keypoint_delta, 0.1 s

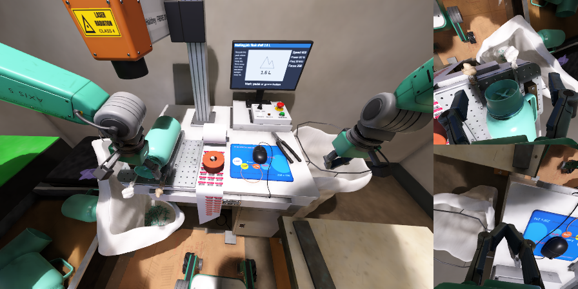R 363 384 283, 1 99 13, -100 0 9, 0. L -253 371 253, -29 96 3, -95 -29 8, 116. Base. Head 5 45. Camera 641, -1 71 71, 100 1 0

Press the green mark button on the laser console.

R490493547502498513502498513 L498493487496498499504502499 B500500500
